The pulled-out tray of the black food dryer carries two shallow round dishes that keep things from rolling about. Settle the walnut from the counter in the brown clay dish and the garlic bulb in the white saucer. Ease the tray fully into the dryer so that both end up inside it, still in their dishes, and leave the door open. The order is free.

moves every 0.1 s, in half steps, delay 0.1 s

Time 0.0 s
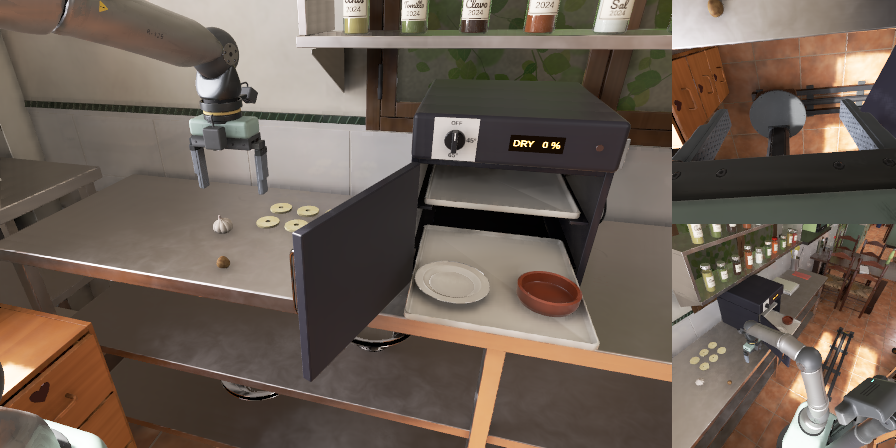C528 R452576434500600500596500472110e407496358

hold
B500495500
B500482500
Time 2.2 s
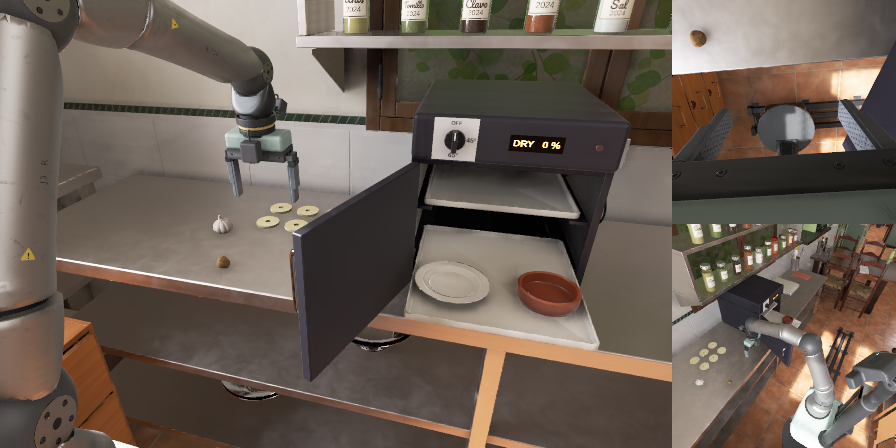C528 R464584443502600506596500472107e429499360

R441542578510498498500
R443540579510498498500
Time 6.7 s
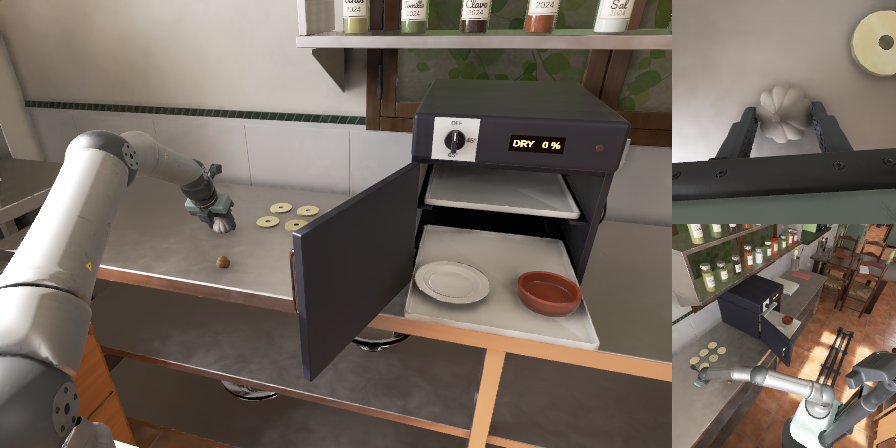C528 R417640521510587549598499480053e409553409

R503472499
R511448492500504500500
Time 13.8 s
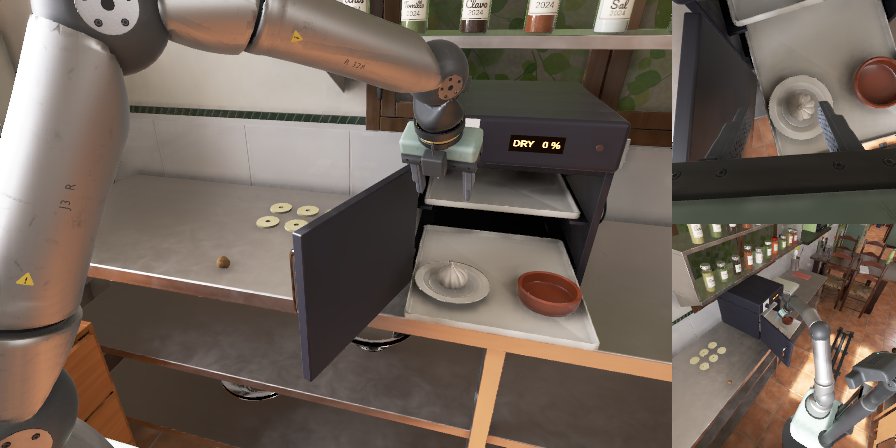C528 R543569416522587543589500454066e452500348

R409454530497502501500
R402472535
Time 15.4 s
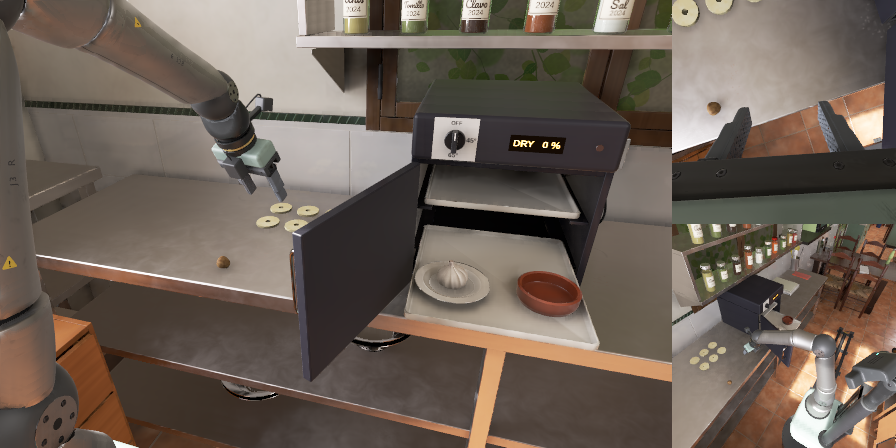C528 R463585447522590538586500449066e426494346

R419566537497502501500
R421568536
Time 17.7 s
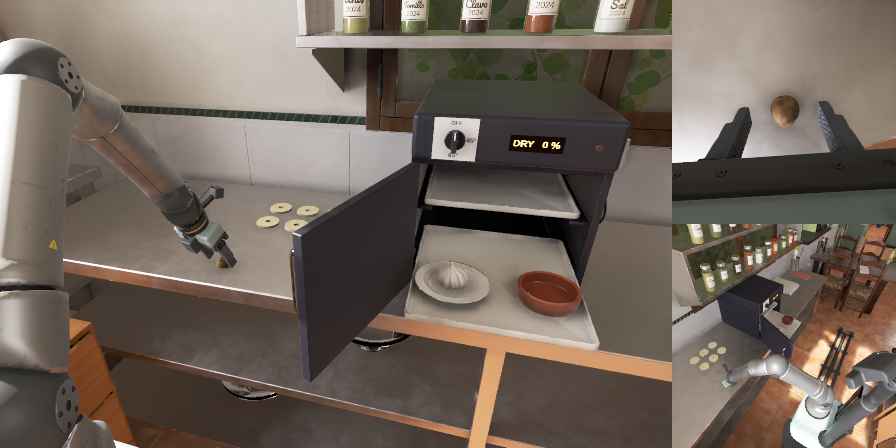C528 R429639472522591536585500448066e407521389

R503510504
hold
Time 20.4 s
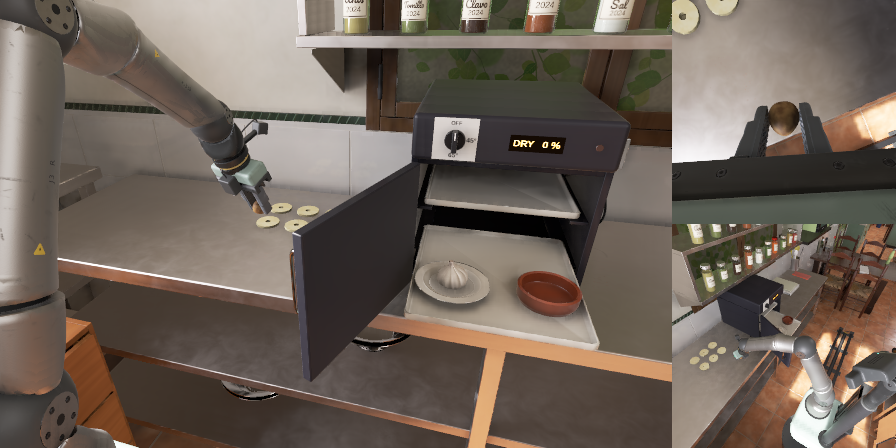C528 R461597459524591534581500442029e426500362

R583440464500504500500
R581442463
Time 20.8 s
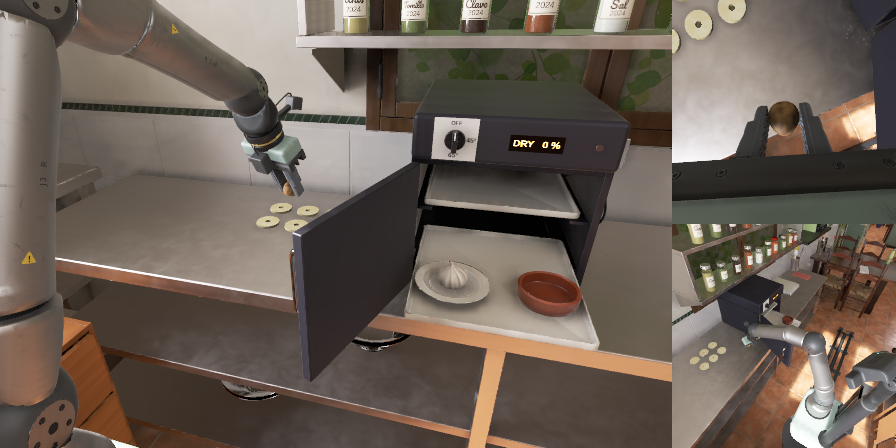C528 R479583451525591534580500440029e431497354

R584442462498504499500
R584444462
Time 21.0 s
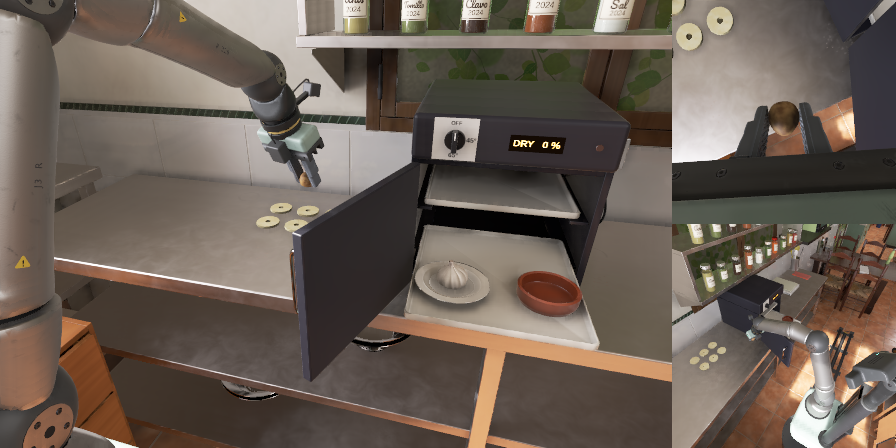C528 R488577447526590534579500439029e433496351

R585446460500504500500
R587448461500504500500
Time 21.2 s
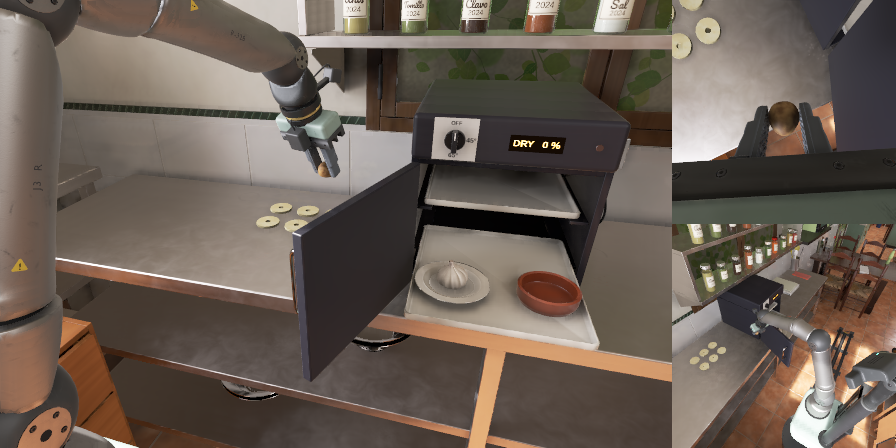C528 R498570443526591533579500438029e435496350

R589452460500506500500
R590458459500506500500
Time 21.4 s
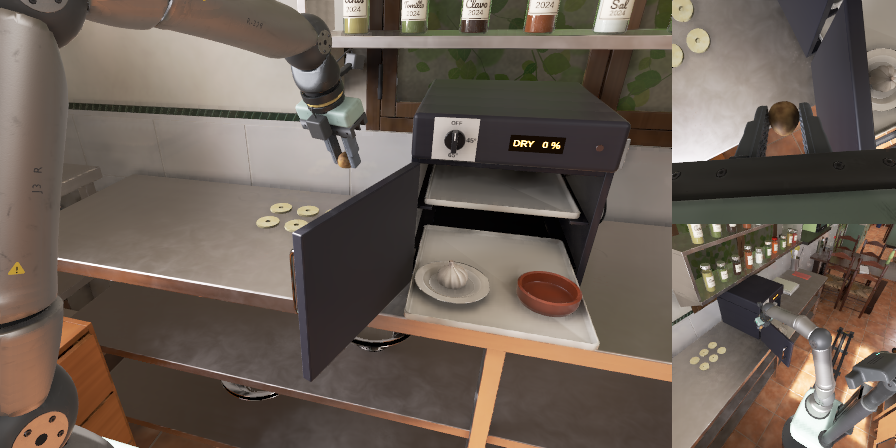C528 R508564439526591532578500437029e438496349

R594476456500506500500
R596494455500506500500
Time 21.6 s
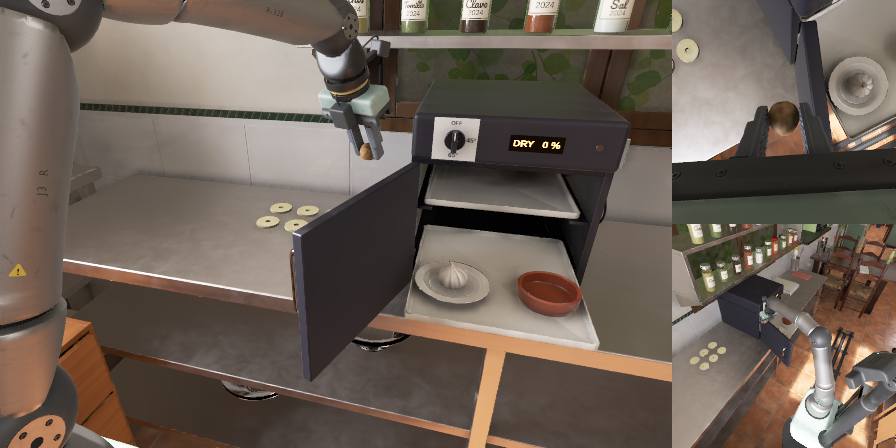C528 R517559434527591532576500435029e441497349

R596512457501504498500
R594524456501504498500
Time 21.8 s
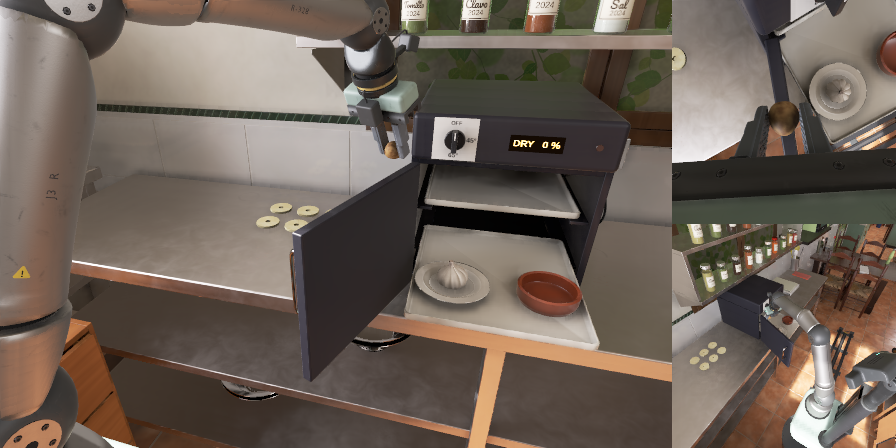C528 R528559429528591531575500433029e445499350

R592534455500504500500
R591540457500504500500
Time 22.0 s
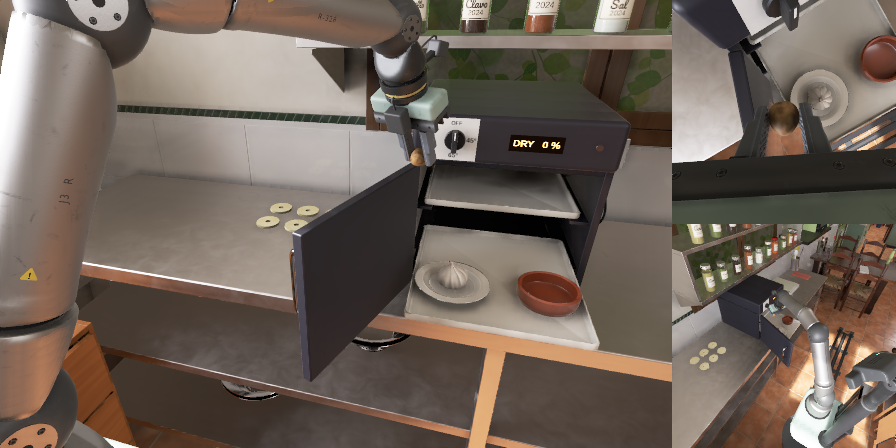C528 R539561424528591531574500432029e450501351

R588546460
R585550460501502498500
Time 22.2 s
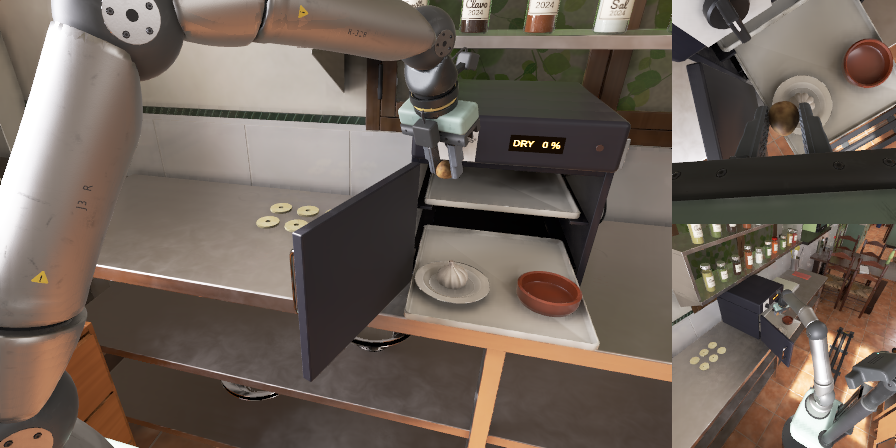C528 R549566420528591530573500431029e457503353

R585554460501504498500
R584556462
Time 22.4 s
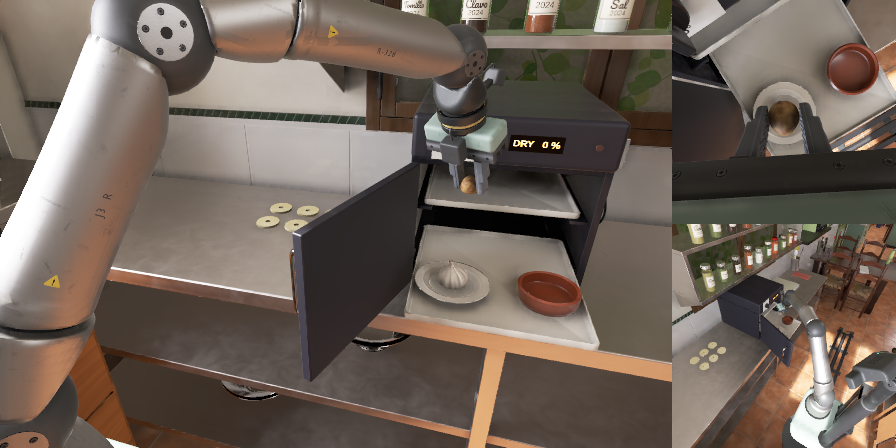C528 R559571415529591530572500431029e463507354

R583560464500502500500
R581562465500504500500
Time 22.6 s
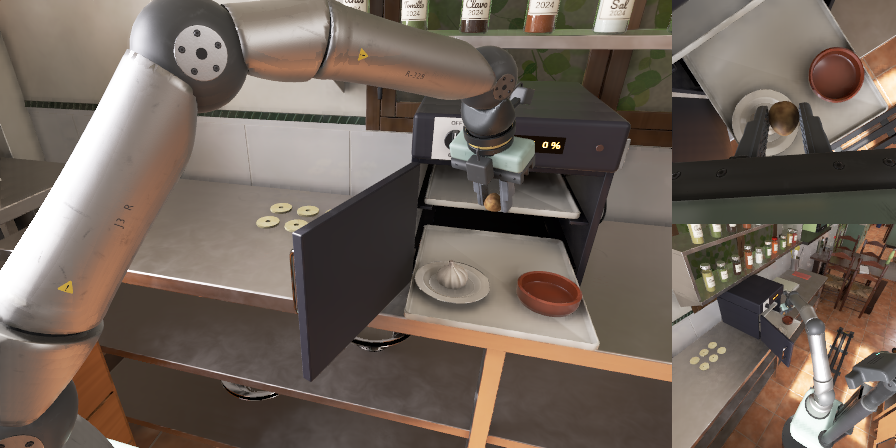C528 R568577411529591530571500430029e470511354

R575566467
R568566472501504498500
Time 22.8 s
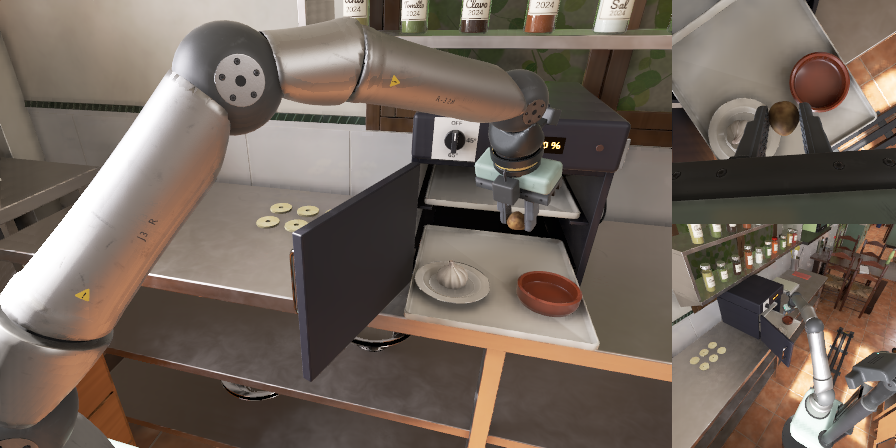C528 R577584407529591530570500429029e478517355

R555562482
R537554491500502500500
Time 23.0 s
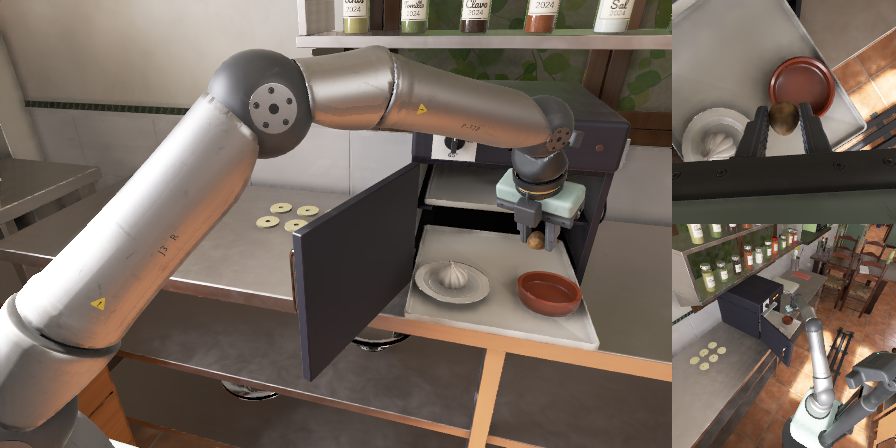C528 R585592404530591529570500428029e484523355

R521538497
R511524501
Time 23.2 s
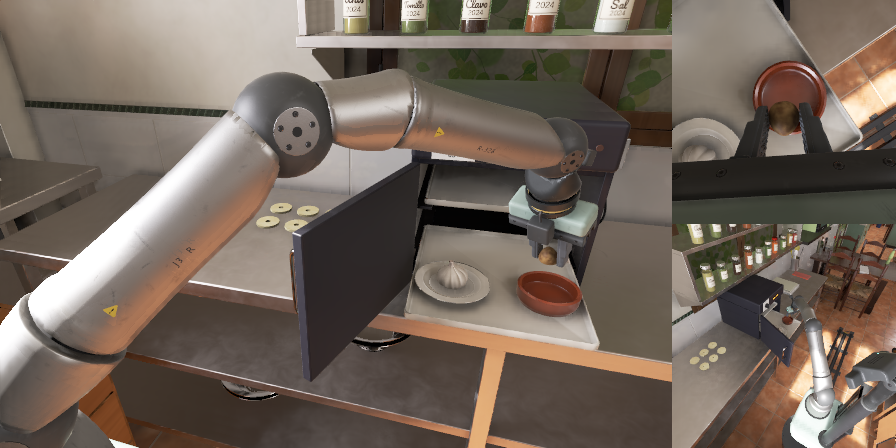C528 R589598403530591529569500428029e488528355

R502512501
hold
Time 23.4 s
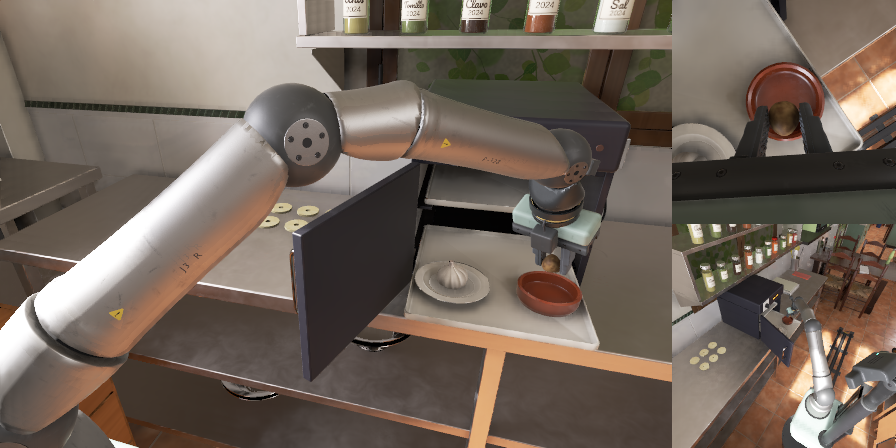C528 R591601403530591529569500428029e490530355

hold
hold
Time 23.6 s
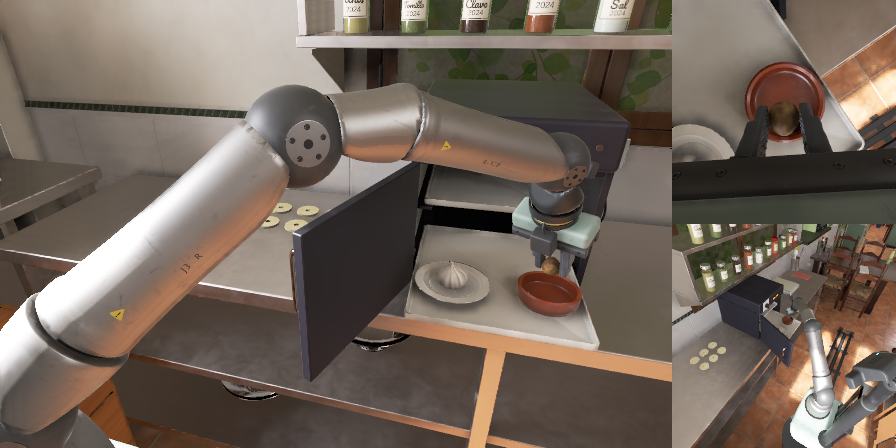C528 R591601403530591529569500428029e490530355

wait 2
R503512504
R506526505
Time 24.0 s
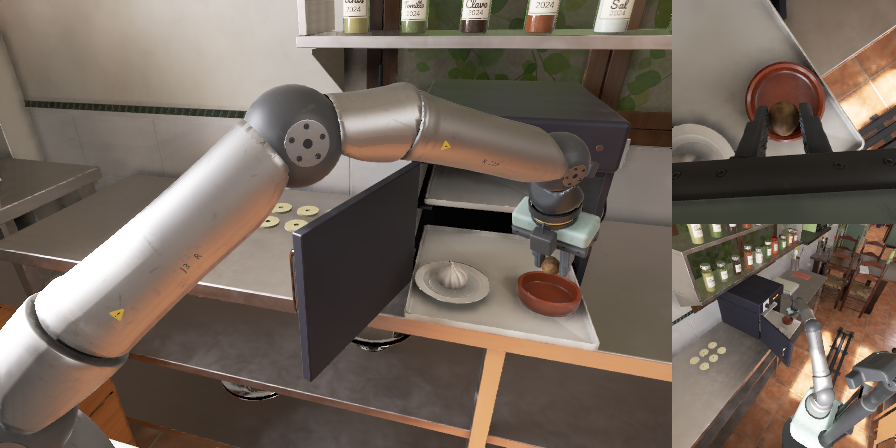C528 R591601403530591529569500428029e490530355

R507542508
R509552509501500498500
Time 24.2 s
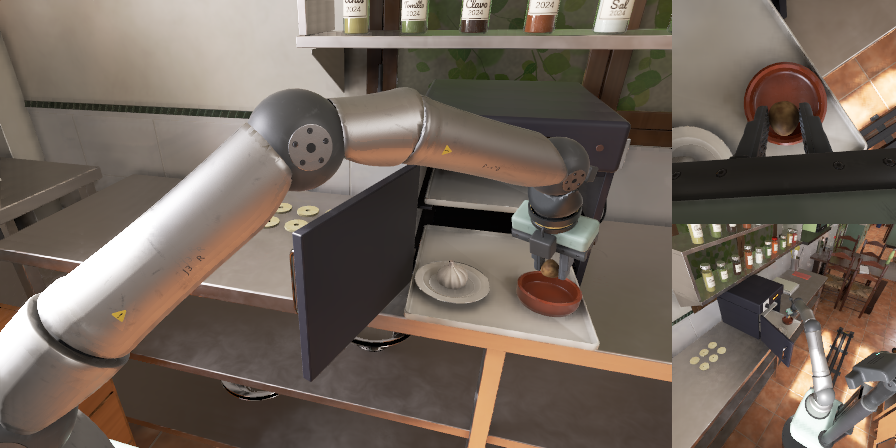C528 R591604404530591529569500428029e491531356

R509546509
R506532505
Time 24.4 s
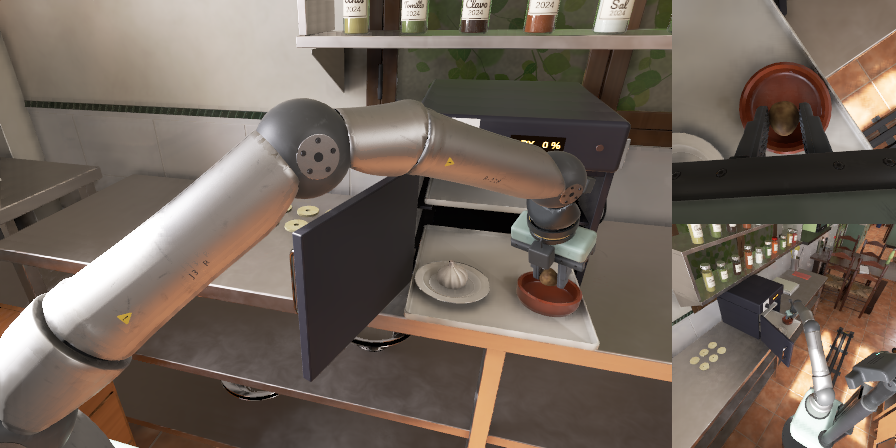C528 R592610405530591529569500428029e492534357

R503522504
R503516504500502500513
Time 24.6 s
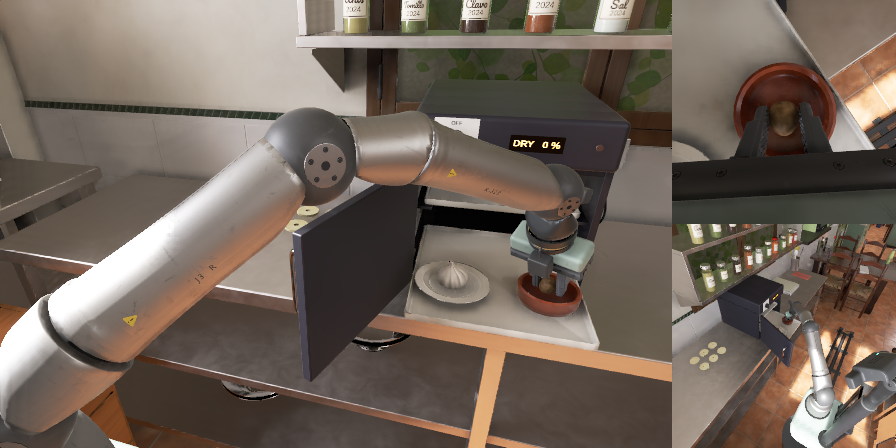C528 R593614405531591529569500428029e493536357

R501510503
hold
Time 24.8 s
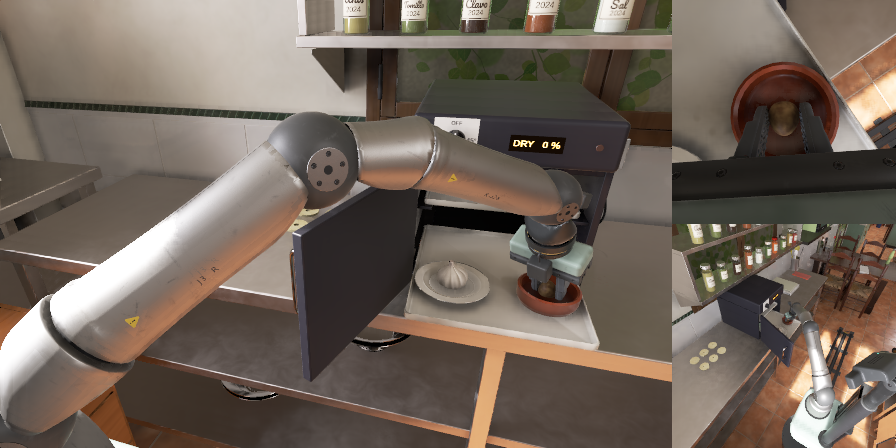C528 R593616406531591529569500427042e494537358

hold
hold
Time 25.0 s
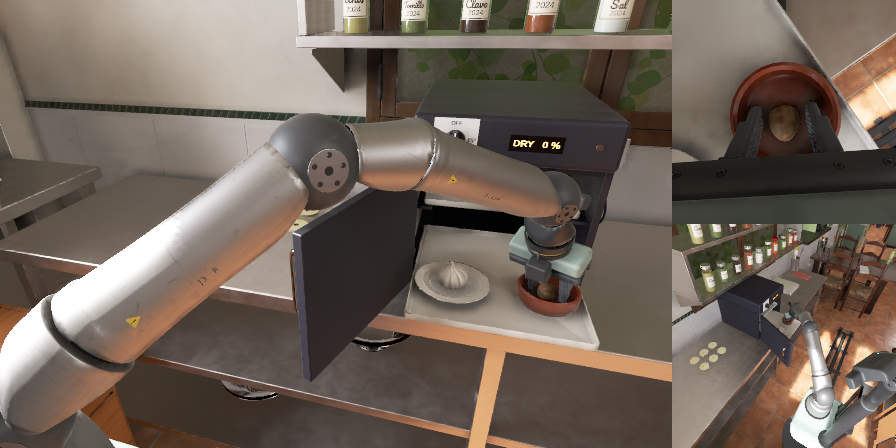C528 R593616406531591529568500427042e494537358

hold
hold
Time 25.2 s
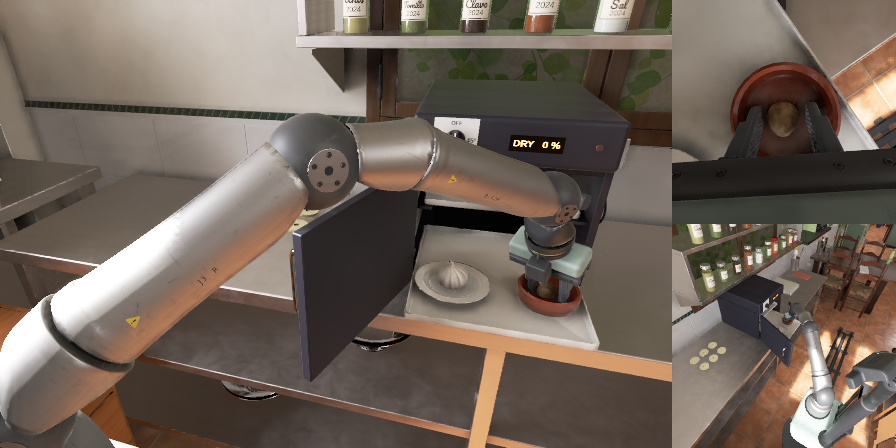C528 R593616406531591529568500427042e494537358

R500498500
R500488500
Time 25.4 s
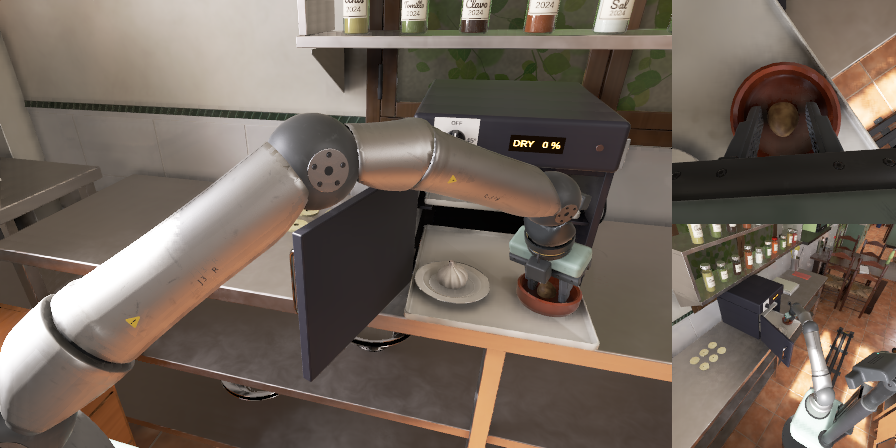C528 R593616406531591529568500427042e494537358

R500474500500498500500
R499450497500494500500
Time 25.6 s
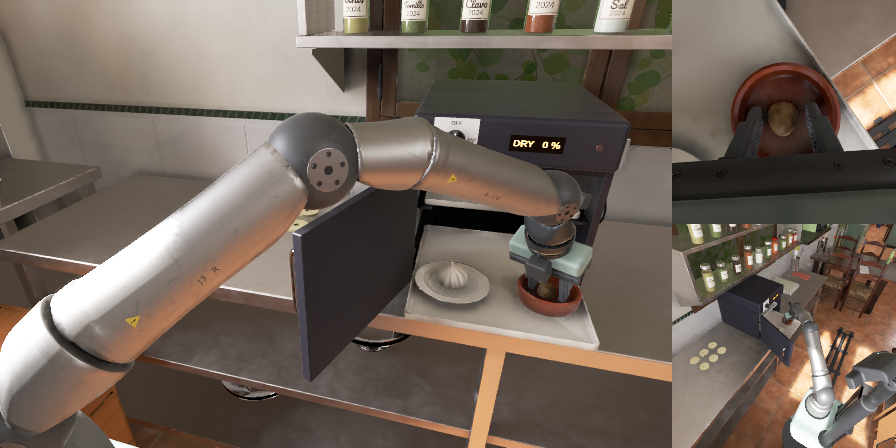C528 R593615406531591529568500427042e494537358

R494430493500490500496
R478424481501486498500
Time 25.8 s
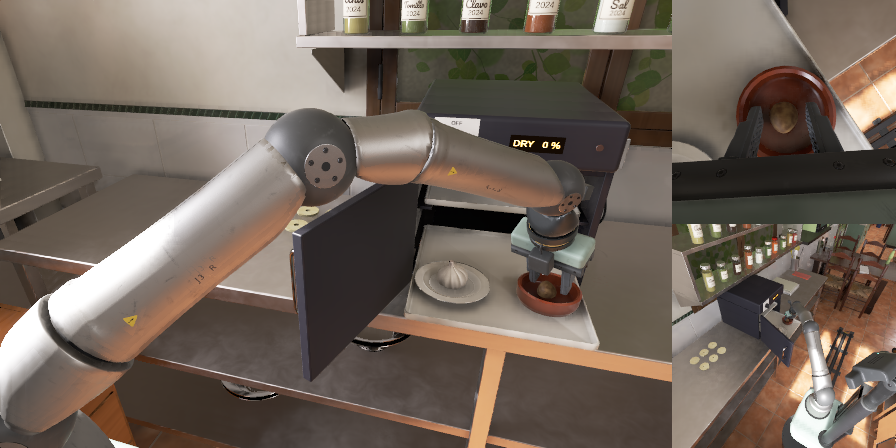C528 R593610406530591530570500428042e493535357

R461434466501480498493
R445452448500480500500
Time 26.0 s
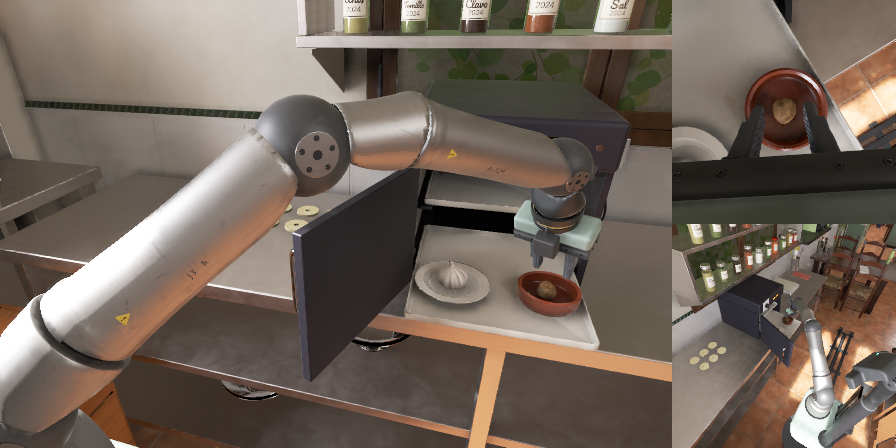C528 R591601404529590532574500432038e491530354

R435472436502480501492
R430494432502478501500
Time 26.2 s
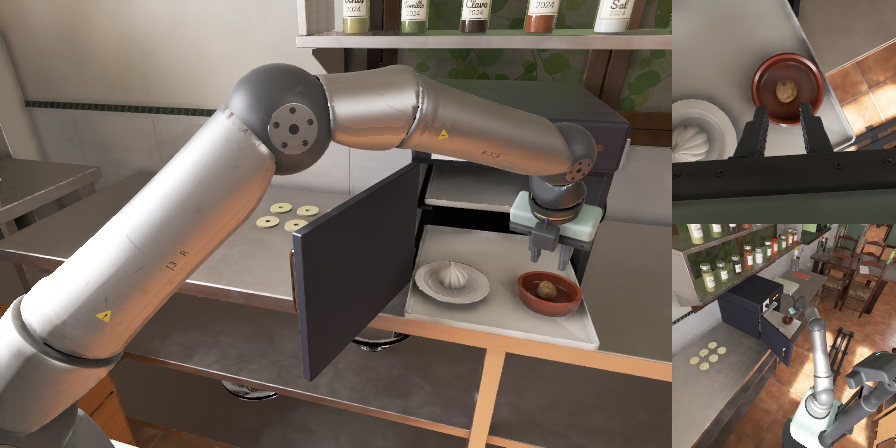C528 R585596398527590534579499438031e486522349

R430512432500476500493
R431530436500476500500
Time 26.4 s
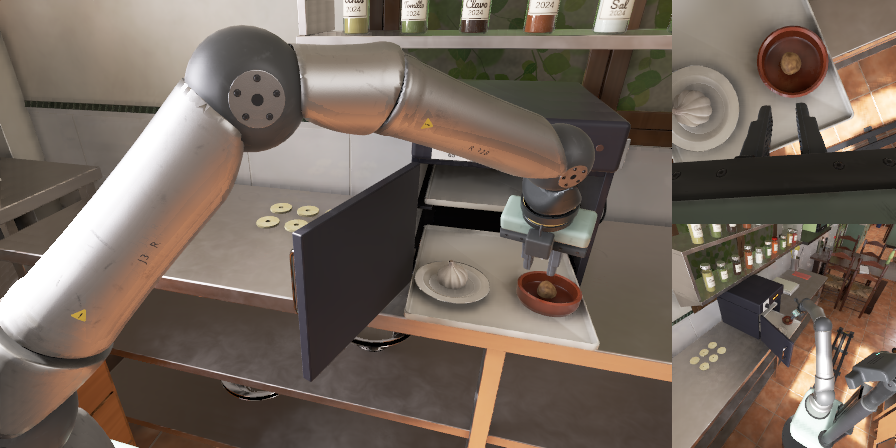C528 R577594390525590537583500445023e481515342

R433542440502478501500
R449562454502478501500
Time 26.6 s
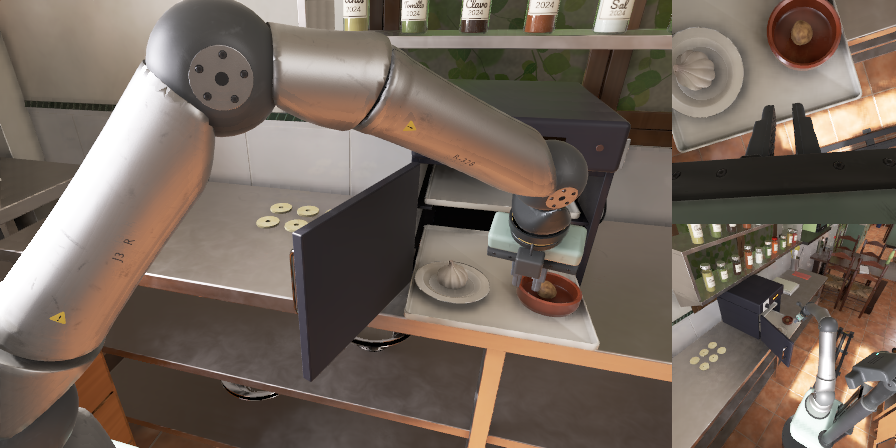C528 R570598383521590539588499453016e477510336

R466578473500478500500
R481578489500480500500
